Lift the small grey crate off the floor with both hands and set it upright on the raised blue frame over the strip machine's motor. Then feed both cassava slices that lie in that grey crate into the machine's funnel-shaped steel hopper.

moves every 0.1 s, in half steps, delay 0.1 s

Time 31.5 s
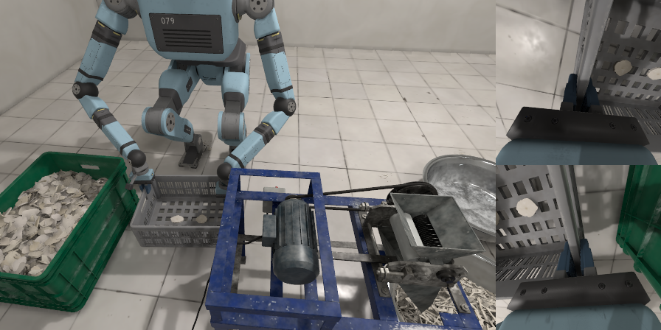C542 R379740467503599484400503502011e315647536 L476742448500599487400500502010e542661522

R499394484497498488500 L495396482e530482483
R499392484498498486500 L495396482
R498392486496498485500 L495396482
R501394485496500485500e461460499 L496396480
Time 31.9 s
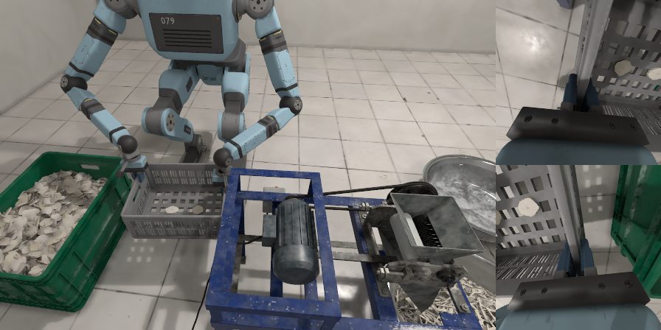C542 R378717464505599484400505502011e306639535 L475719445500599488400500502010e548658518

R501394485498500486500e462460496 L496396480496500500500
R501392485498500486500e466462497 L494394480
R501392485497500483500e470464499 L496394480496502500500
R503392484497500483500e472464498 L497394479
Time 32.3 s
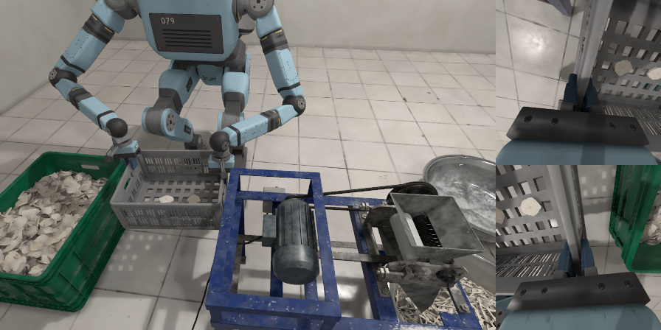C542 R377694461508598484400508502012e299631533 L474696441500599488400500503010e550655512

R503392484496500485500e476466495 L497396479
R503392484496500485500e477466492 L498396477495502502500
R505394485497500483500e480466491 L499396475
R506394483 L499396473495502502500
